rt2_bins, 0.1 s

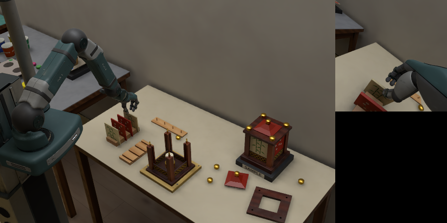R 113 578 126, -13 5 -99, 30 95 0, 18, tips 15 30 124, 24 63 125, 6 63 125. Base. Camera 1083 -879 1361, -37 72 -59, 91 42 -7

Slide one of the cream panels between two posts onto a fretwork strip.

0 128 128 120 128 128 128 207 128 128 128 128 128 128 128 128 128 128 128 128
